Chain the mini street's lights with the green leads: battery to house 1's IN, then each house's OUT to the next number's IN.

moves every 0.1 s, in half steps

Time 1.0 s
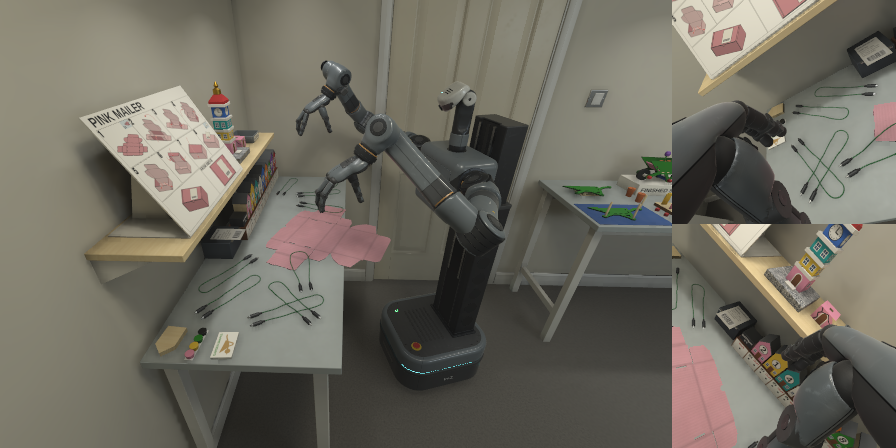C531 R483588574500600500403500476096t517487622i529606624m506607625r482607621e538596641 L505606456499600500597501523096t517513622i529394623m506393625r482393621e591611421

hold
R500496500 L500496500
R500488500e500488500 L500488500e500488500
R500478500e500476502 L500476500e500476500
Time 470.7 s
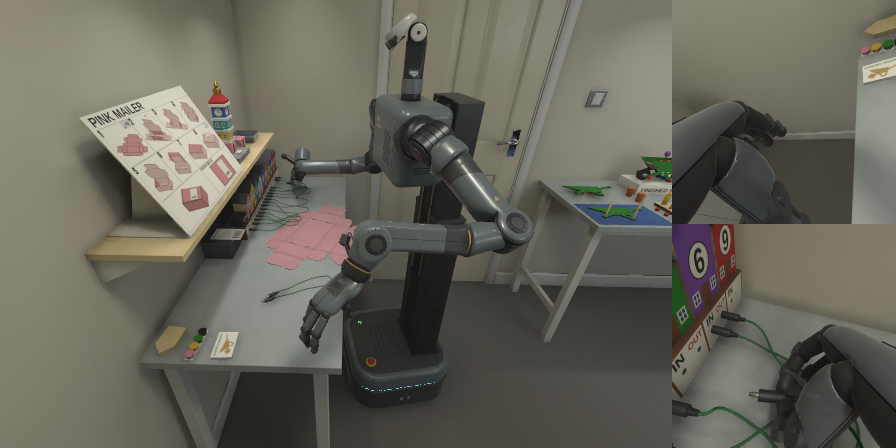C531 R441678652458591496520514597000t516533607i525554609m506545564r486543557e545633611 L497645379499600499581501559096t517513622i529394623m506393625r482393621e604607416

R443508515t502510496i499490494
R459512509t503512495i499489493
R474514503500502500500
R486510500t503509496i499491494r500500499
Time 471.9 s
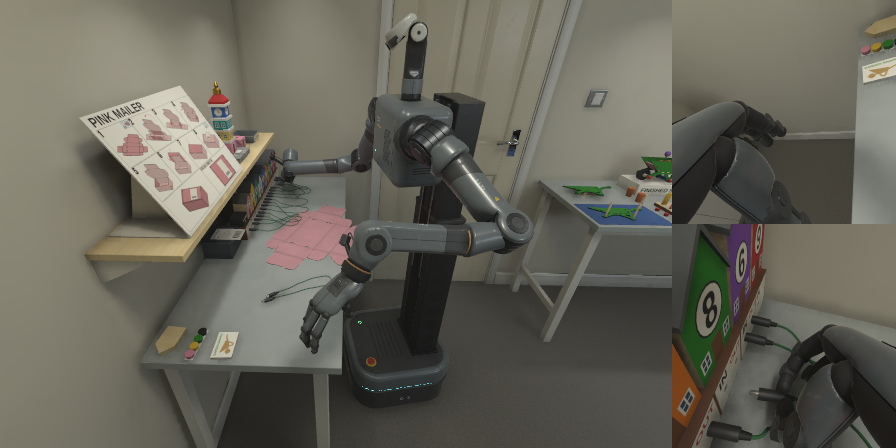C531 R429681655459591495524516596000t517533608i525554609m506545563r486542556e531631610 L497645379499600499581501559096t517513622i529394623m506393625r482393621e604607416

R478506499502506504500
R478506501502506504500
R482502500
R488502500
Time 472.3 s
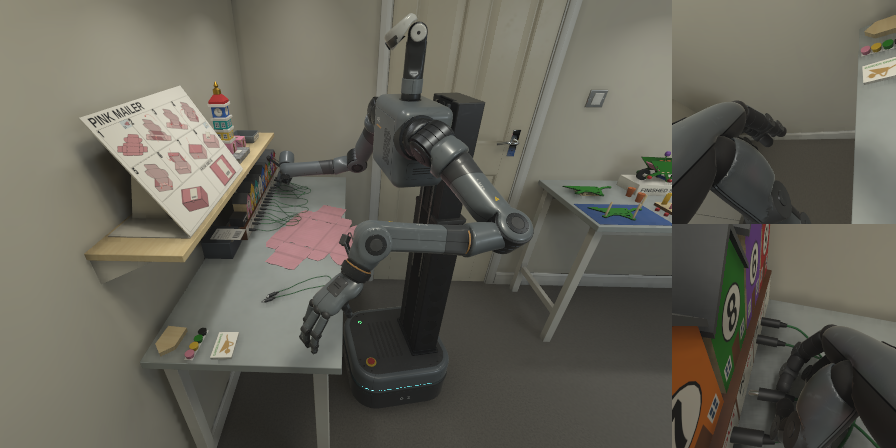C531 R425682655456590498527515595000t517533608i525554609m506545563r486542556e526631608 L497645379499600499581501559096t517513622i529394623m506393625r482393621e604607416

R488500500
R492500501
R492500501
hold
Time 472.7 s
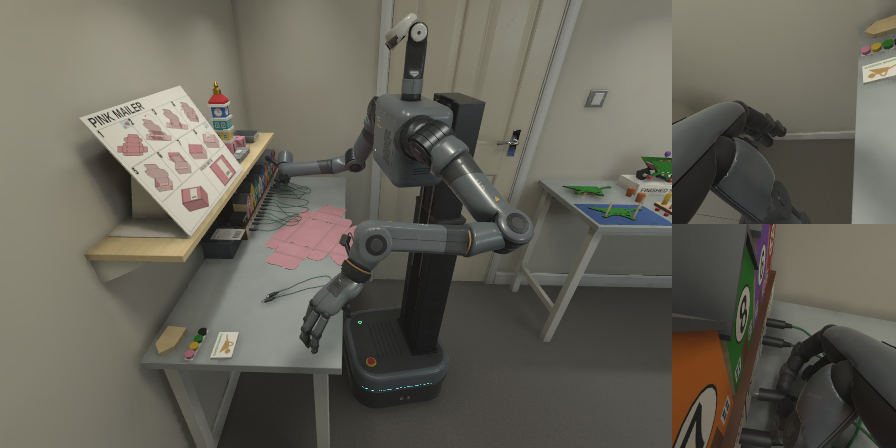C531 R423682655456590498527515595000t516533608i525554609m506545563r486542556e524630608 L497645379499600500581501559096t517513622i529394623m506393625r482393621e604607416

Rt501506498i499493497
Rt502507497i500492496
Rt502508497i499491495
Rt503511495i499489493m500500501
R494500497500500502500t504517492i499485489r500500501
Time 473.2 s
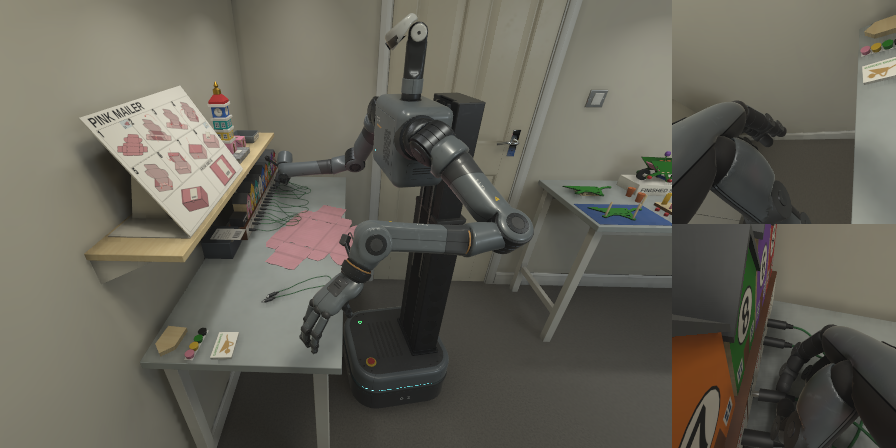C531 R423682655456590498527515595000t516533608i525554610m506545563r486542556e524630608 L497645379499600500581501559096t517513622i529394623m506393625r482393621e604607416

R489498495501502504500t504519490i499483487
R487498494501502506500i499482487
R485500492501500506500
R485500490503500506500r500500499
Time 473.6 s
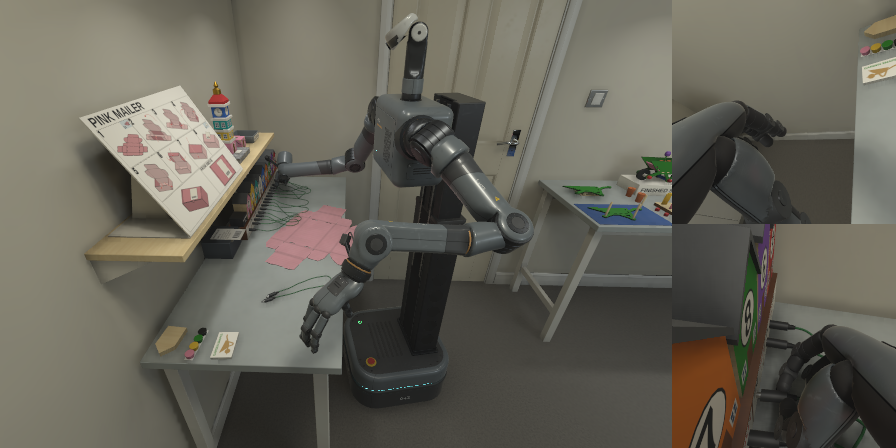C531 R422682655453588499528516595000t514535607i525554610m506545564r486543557e524630608 L497645379499600499581501559096t517513622i529394623m506393625r482393621e604607416

R480500486503500506500 L500502498
R478500487
R476502487
Rt507518491i498480486 L498502498
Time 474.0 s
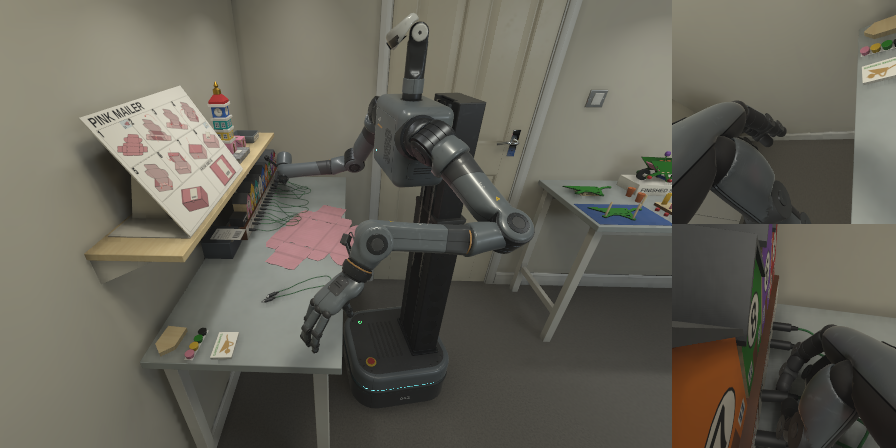C531 R420682655452588500529515595000t513536607i525555610m506545564r486542556e523630607 L497645379499600499581501559096t517513622i529394623m506393625r482393621e604607416

R482502488
hold
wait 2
R487502492t509525484i498473477r500500501
R491502495t510528481i498471474
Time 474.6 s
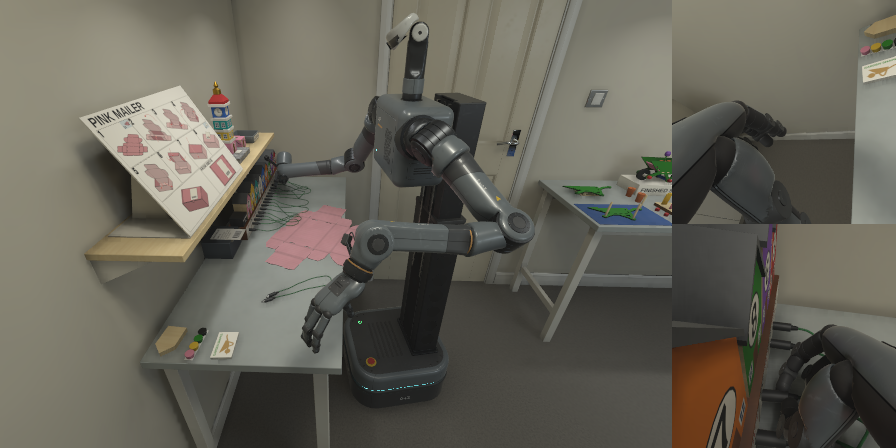C531 R420682655451587500529516595000t512537607i525555611m506545564r486542556e523630607 L498645379499600499581501559096t517513622i529394623m506393625r482393621e604607417

R496500497t510528480i498470473
R500500500i498471474 L496502499
R502500500t509521486i498477481m500500502r500499502 L496500501
Rt507506496i500492492m500499507r500498506
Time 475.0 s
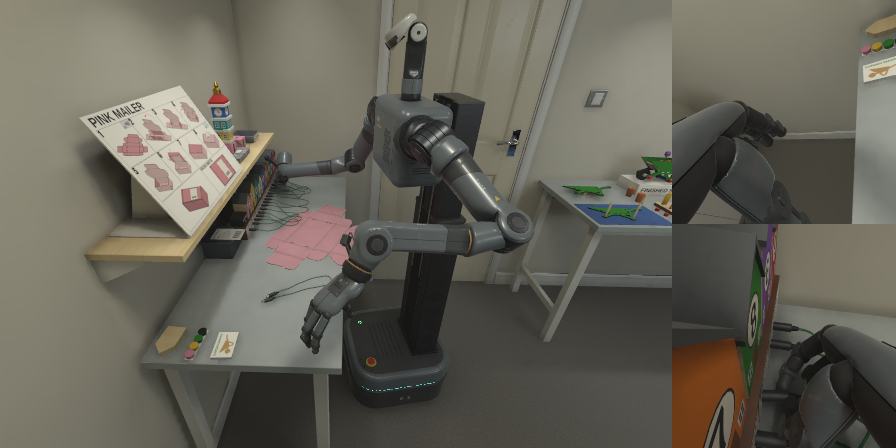C531 R420682655451587500528515595000t512538607i525555611m506545564r487542557e524631607 L497645379499600499581501559096t517513622i529394623m506393625r482393621e605607417

Rt505495500i501505497m500500508r500498507
R500498498t505493501i501507498m500500506r500498507 L498502500
Rt505493501i501506499m500500505r500500505
Rt502496500
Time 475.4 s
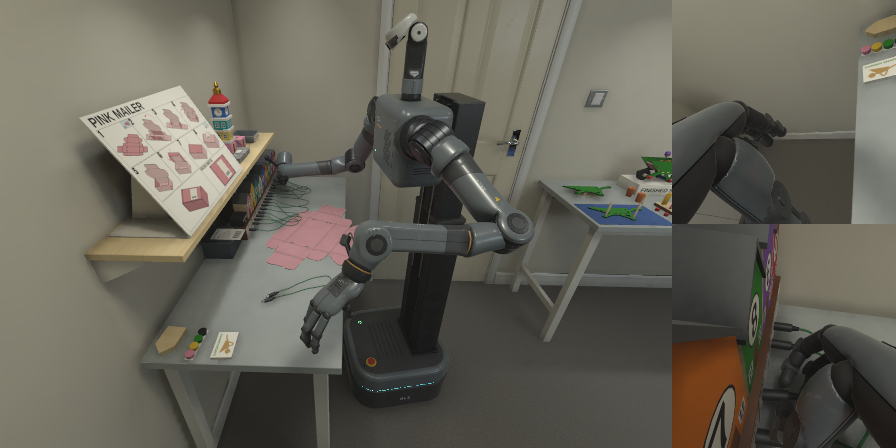C531 R420681655451587500527515595003t517533608i525560609m506544572r487540565e524631607 L497645379499600500581501559096t517513622i529394623m506393625r482393621e604607416

R502502502t500499500i500501500
Ri500499500 L500498500
R502496500t499501500
R504490500t500499500i500500501
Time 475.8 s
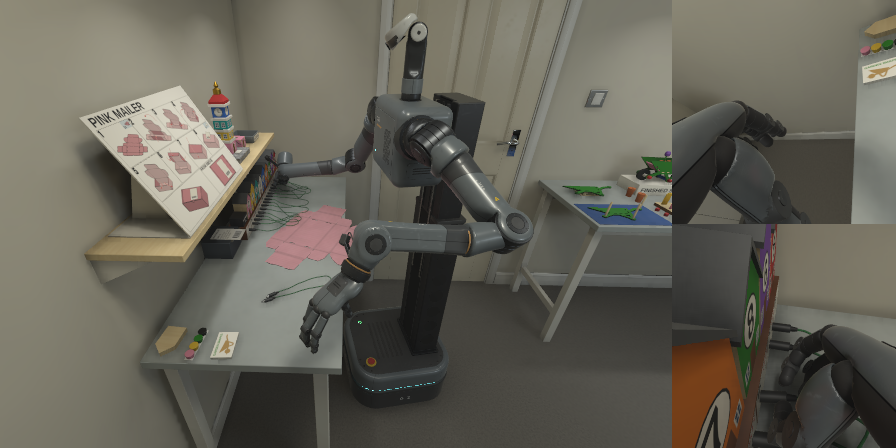C531 R421681655451587500528515595006t517531608i525562609m506544575r487540567e525631607 L497645379499600499581501559096t517513622i529394623m506393625r482393621e604607416

R510480499t500499500i500501500e513500510
R516474496t500497500i500503500 L502500500
R524470497 L504500499
R528468498t500498500i500502500
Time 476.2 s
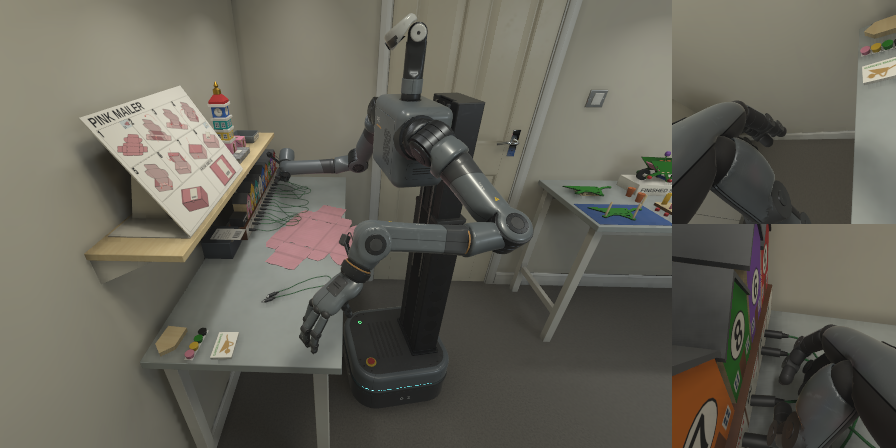C531 R424676655451587500528515595009t517529608i526564609m506544575r487540567e529631609 L497645379499600499581501559096t517513622i529394623m506393625r482393621e604607416

R524474501t500498500i500501500
R516482500t500499500i500501500
R506492499
hold
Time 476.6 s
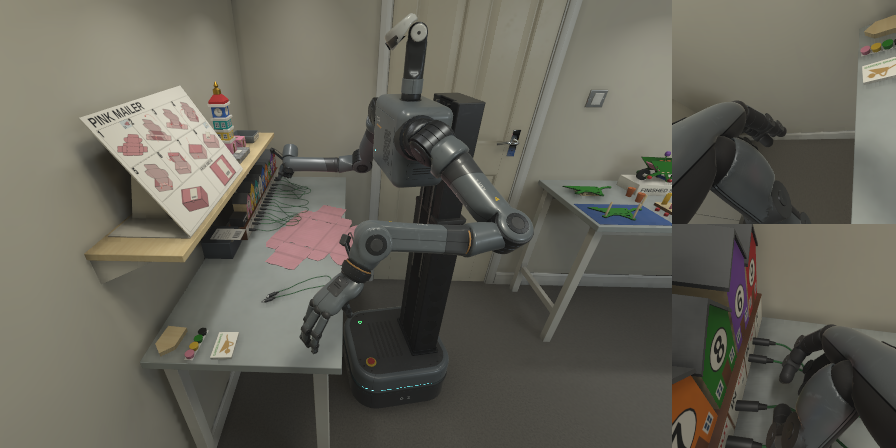C531 R428672654451587500528515595011t517527608i526565609m506544575r487540567e533632610 L497645379499600500581501559096t517513622i529394623m506393625r482393621e604607416

hold
hold
R506498485500498500500
R514496468500496500500
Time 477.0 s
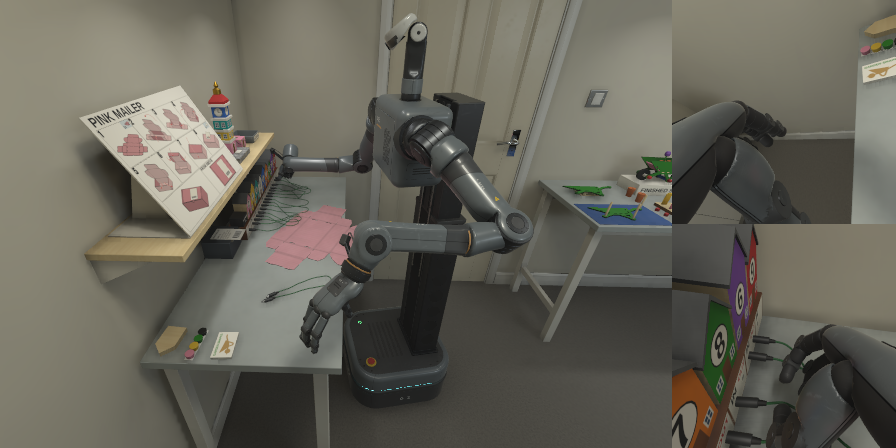C531 R429672652451587500527515595011t517527608i526566609m506544575r487540567e533632609 L497645379499600499581501559096t517513622i529394623m506393625r482393621e604607416

R523494443500494500500
R531492424502490500500e544514484
R537492409502490500500e550514484
R538490404502490500500t500499500i500501500e548514480
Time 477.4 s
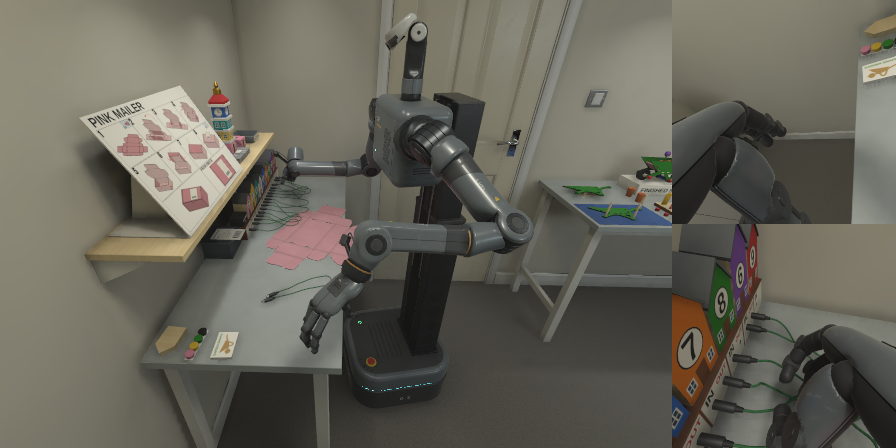C531 R436670635451587498520514597011t517527608i526566609m506544575r487540567e542635606 L497645379499600499581501559096t517513622i529394623m506393625r482393621e604607416

R536490401502488500500e543514476
R532492401502488500500e537512475
R528492400502488500500e529510474
R523492398502488500500e521508475
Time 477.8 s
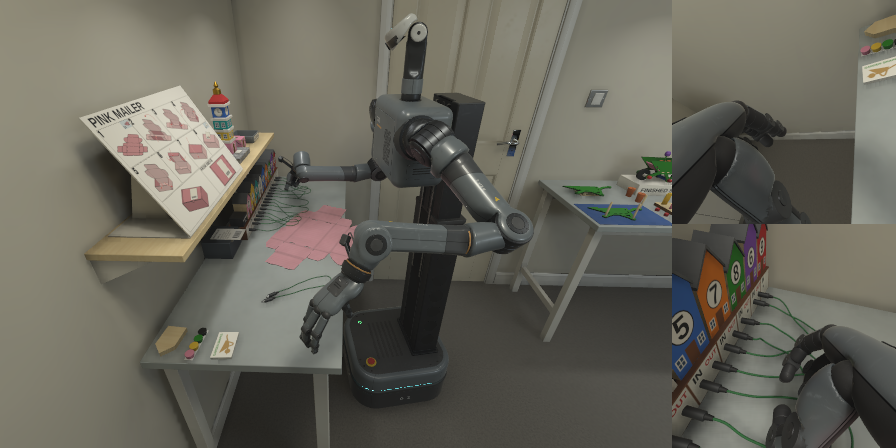C531 R442668616451587496513512598012t517526608i526566609m506544575r487540567e550638601 L497645379499600500581501559096t517513622i529394623m506393625r482393621e604607416

R517490397502488500500e513508474
R515490395500486500500e507508473
R513490398500486500500e503508473
R513490398502488500500e498508472
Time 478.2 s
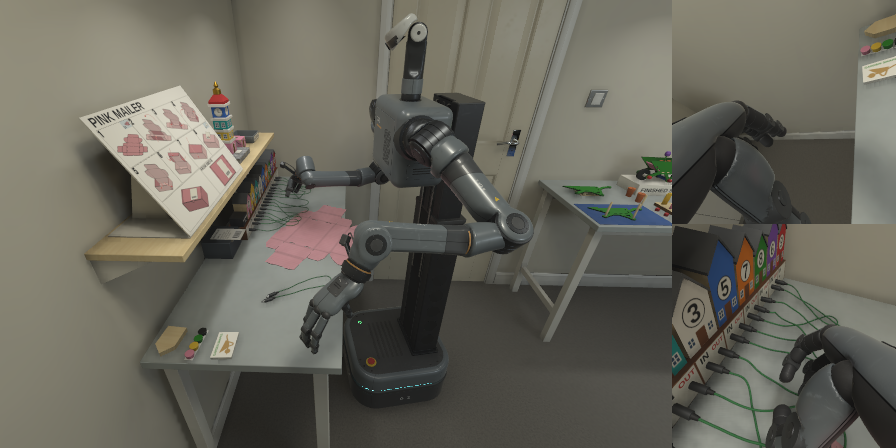C531 R445666591452587492503511599012t517526608i526567609m506544575r487540567e552640595 L497645379499600499581501559096t517513622i529394623m506393625r482393621e604607416

R513490398502488500500e492508471
R511490394502488500500e490506469
R507490394502488500500e484506466
R503490397502486500500e469504478
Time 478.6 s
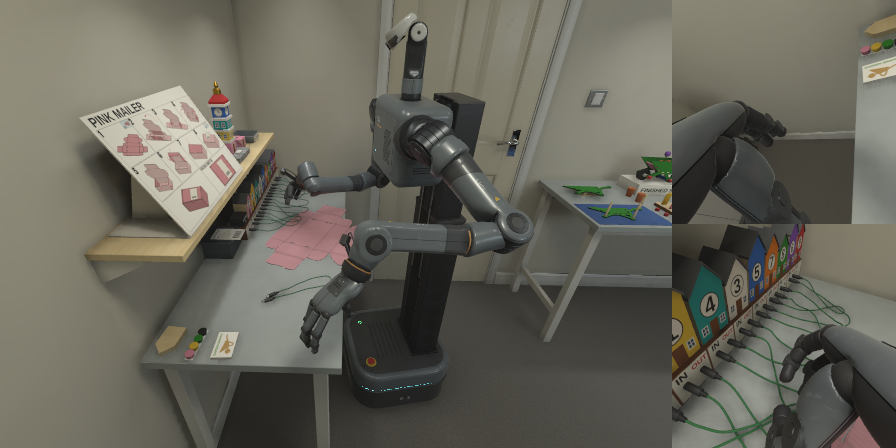C531 R448664569453588489494509599012t517526608i526567609m506544575r487540567e550641588 L497645379499600499581501559096t517513622i529394623m506393625r482393621e604607416

R499490397502486500500e458504487
R497490398500488500500e457502475
R495490400500488500500e463502460
R496490408502488500500e468502458
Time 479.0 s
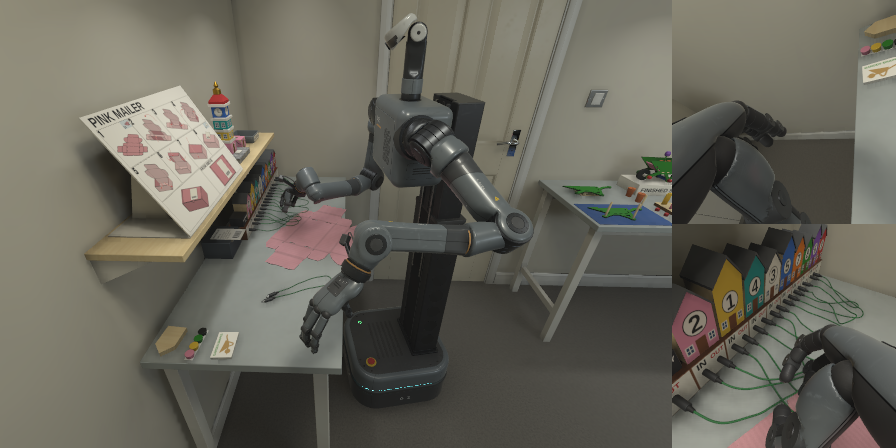C531 R447662547454588486485508599012t517526608i526567609m506544575r487540567e541642582 L497645379499600499581501559096t517513622i529394623m506393625r482393621e604607416

R499492430502490500500e478500467
R500496454500494500500e485498478
R499498480
hold
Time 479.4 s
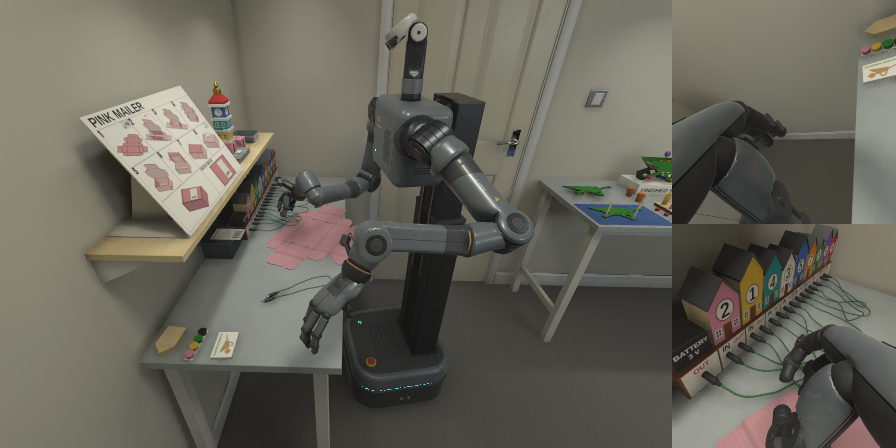C531 R447661538454588485481507598012t517526608i526567609m506544575r487540567e537642577 L497645379499600499581501559096t517513622i529394623m506393625r482393621e604607416

hold
hold
R500500500 B500500501
B500500507
B500500518
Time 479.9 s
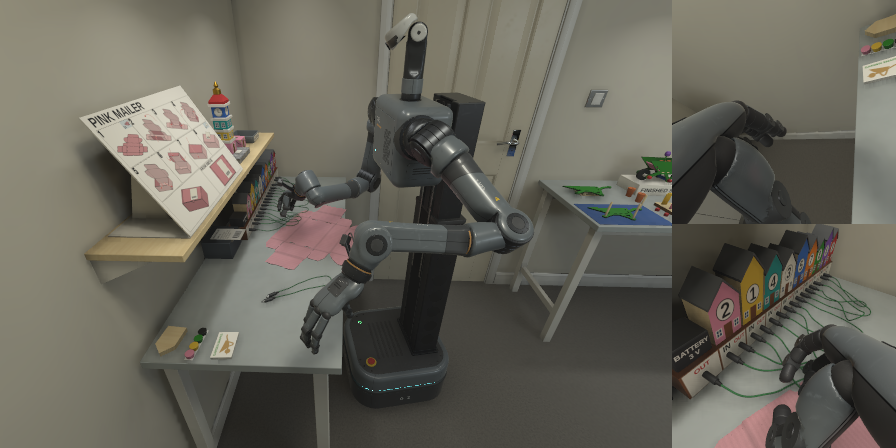C531 R446661538454588485481507598012t517526608i526567609m506544575r487540567e537642577 L498645379499600500581501559096t517513622i529394623m506393625r482393621e605607417

B500500533
R500500498 L504500498 B500500546
B500500557
R502498496 B500500564
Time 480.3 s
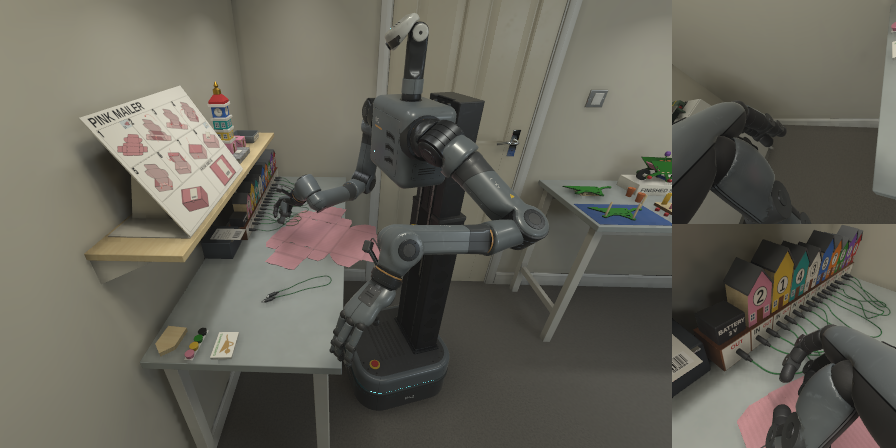C531 R445661522457588479469507595012t517526608i526567609m506544575r487540567e531642572 L516645370500600499573501569096t517513622i529394623m506393625r482393621e618607421

L502500500 B500500570
R500500500 B500500576
B500500578
B500500577
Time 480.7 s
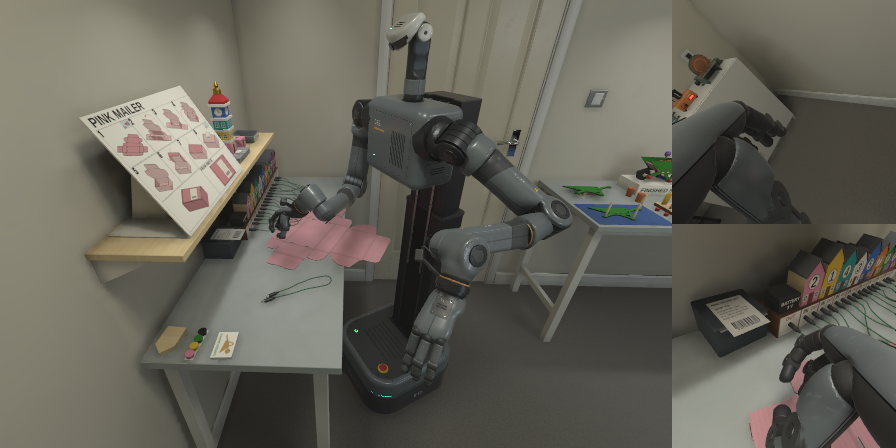C531 R449661493462588470449507586012t517526608i526567609m506544575r487540567e521642561 L551645361500600499556501583096t517513622i529394623m506393625r482393621e639607434

B500500574
B500500570
B500500563
B500500553
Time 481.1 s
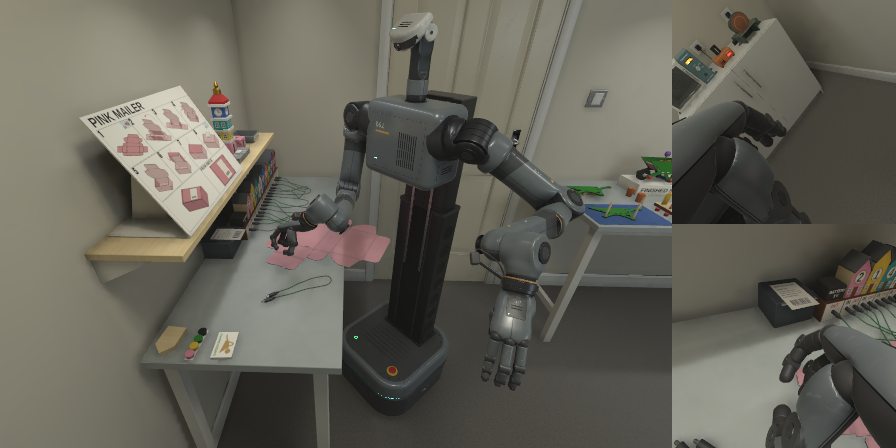C531 R458661468469588463432507573012t517526608i526567609m506544575r487540567e514642549 L585645360500600499537501593096t517513622i529394623m506393625r482393621e656607449

R499500502 B500500541
B500500529
L496500500 B500500516
R498500503 L494500499
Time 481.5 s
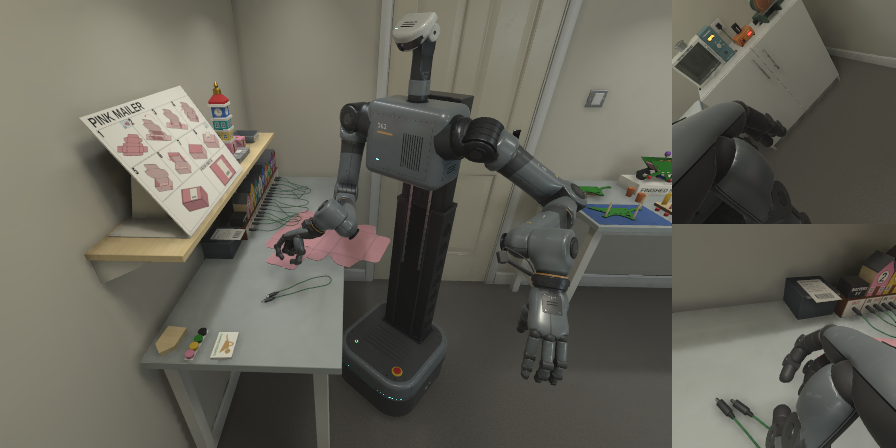C531 R464661457473588460426507566012t517526608i526567609m506544575r487540567e512642544 L601645362500600499528501596096t517513622i529394623m506393625r482393621e663607457

hold
hold
hold
R500500500
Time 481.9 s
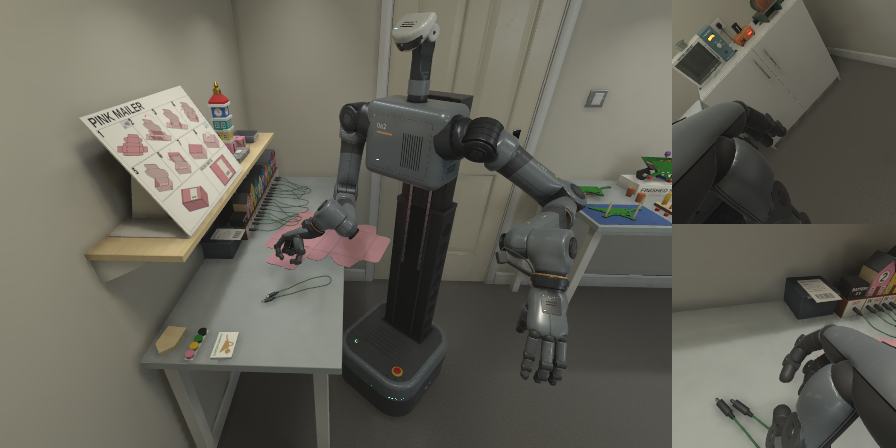C531 R463661458473588460426507567012t517526608i526567609m506544575r487540567e512642544 L600645362500600499528501596096t517513622i529394623m506393625r482393621e663607457

hold
hold
R500504500 L500504500
R500516500e500516500 L500516500e500516500
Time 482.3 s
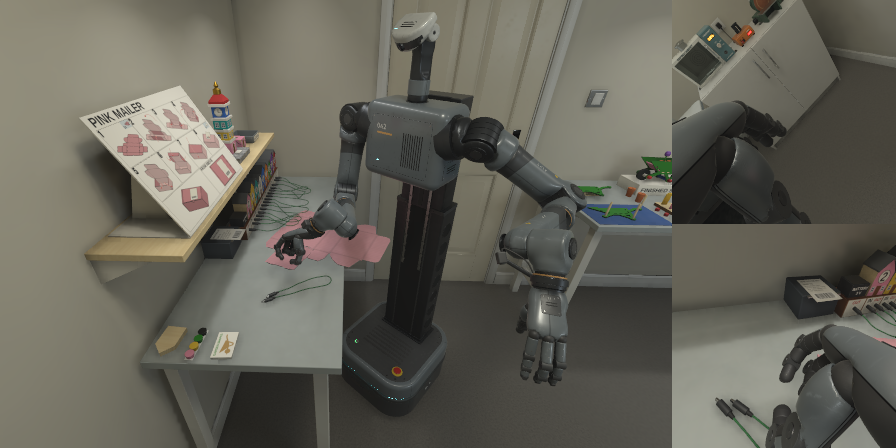C531 R463661458473588460426507567012t517526608i526567609m506544575r487540567e512642544 L600646362500600499528501596096t517513622i529394623m506393625r482393621e663607457

R500532500e500534500 L500532500e500534500
R500544500e500544500 L500546500e500544500
R500548500e502544501 L500548500e499544502
R500546500e502542501 L500544500e499544502
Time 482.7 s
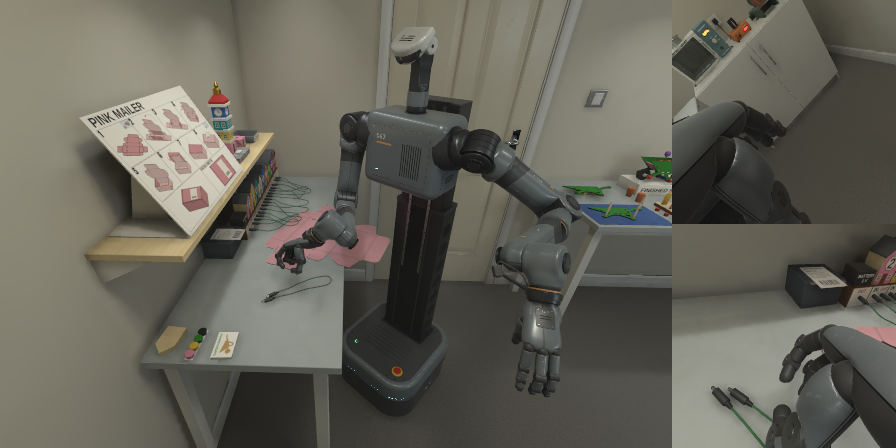C531 R463671458473588460426507567012t517526608i526567609m506544575r487540567e512650544 L600656362500600499528501596096t517513622i529394623m506393625r482393621e662615457

R500534500e498540499 L499534502e501540498
R500516500e497528498 L499518502e501524498
L500504500
hold
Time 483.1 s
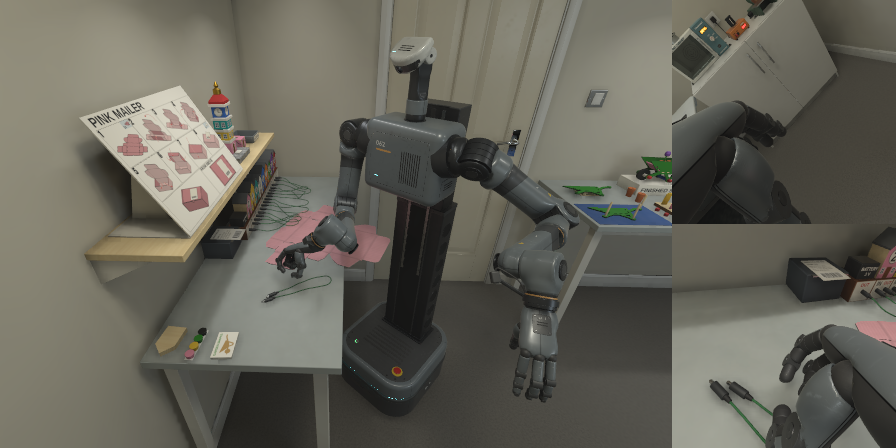C531 R463674458473588460426507567012t517526608i526567609m506544575r487540567e512656544 L600659362500600499528501596096t517513622i529394623m506393625r482393621e663621457

hold
hold
R496504500
R492506498
R485510494
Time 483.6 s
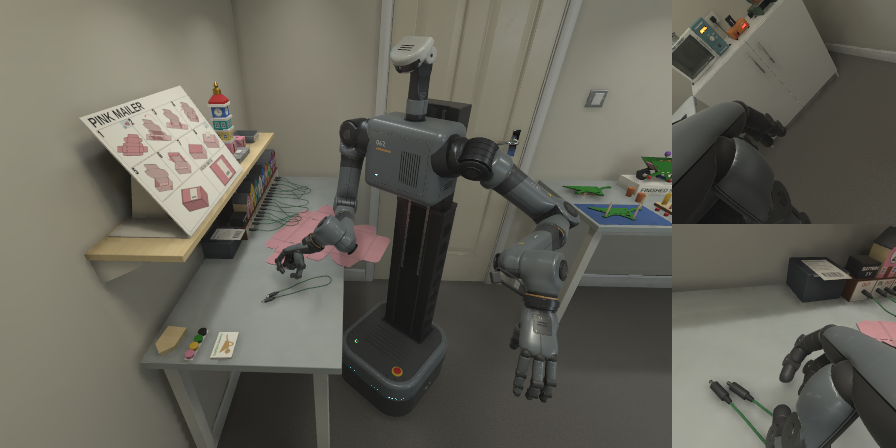C531 R463675458473588460426507567012t517526608i526567609m506544575r487540567e511655544 L600659362500600499528501596096t517513622i529394623m506393625r482393621e663621457

R482514492500502500500
R480514491
R480512491
R483510493
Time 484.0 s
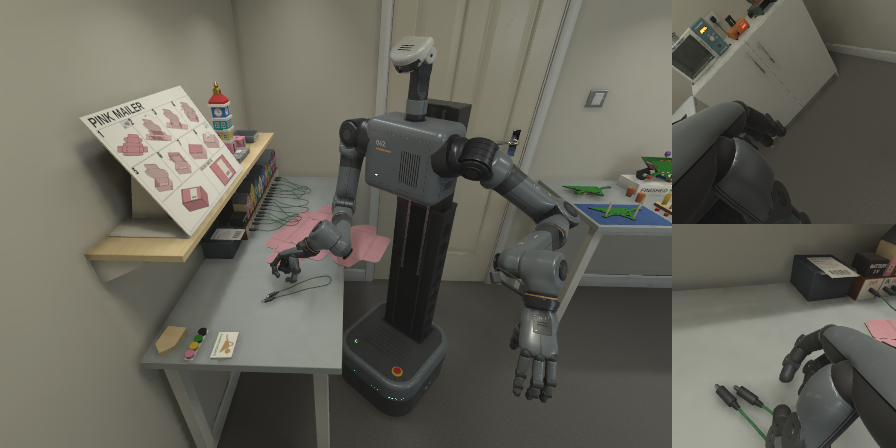C531 R458678456473588461426507567012t517526608i526567609m506544575r487540567e510655542 L600659362500600499528501596096t517513622i529394623m506393625r482393621e663621457

R490508494
hold
hold
hold
R495506497
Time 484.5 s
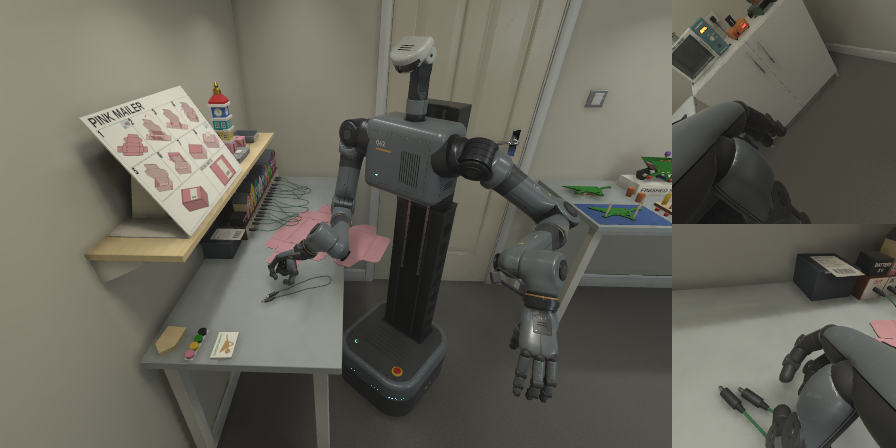C531 R457679455472588461426507567012t517526608i526567609m506544575r487540567e509655541 L600659362500600499528501596096t517513622i529394623m506393625r482393621e663621457

R491512492
R484522484
R480528479i500499500
R482530483
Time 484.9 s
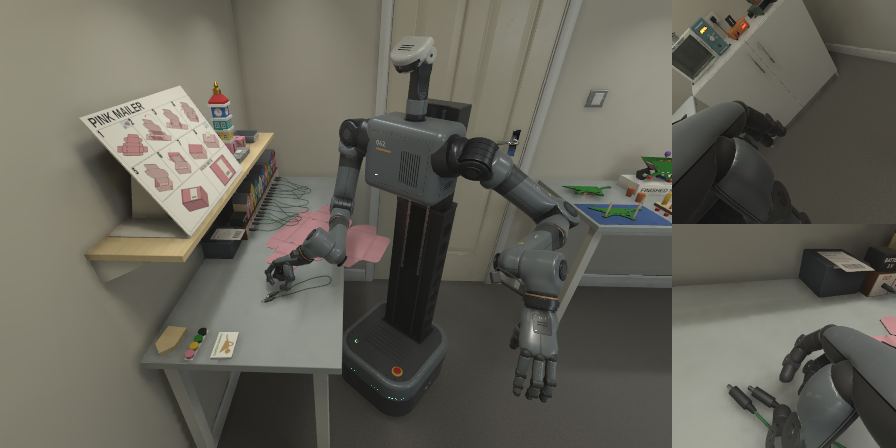C531 R454683452473588461426507567012t517526608i526566609m506544575r487540567e508654539 L600659362500600499528501596096t517513622i529394623m506393625r482393621e663621457

R488526489
R496522495
R498518499
R500514500
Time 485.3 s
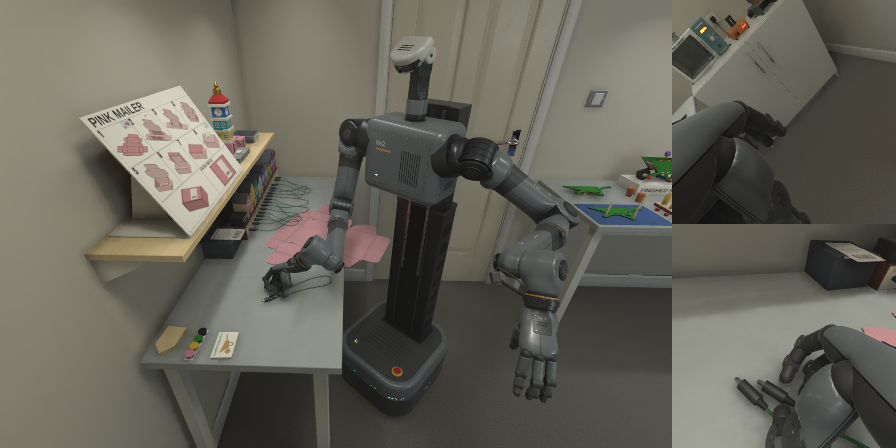C531 R452688450472588461426507567012t517526608i526566609m506544575r487540567e508654537 L600659362500600499528501596096t517513622i529394623m506393625r482393621e663621457

R500510500
hold
Rt500500501
hold
Rt499500501
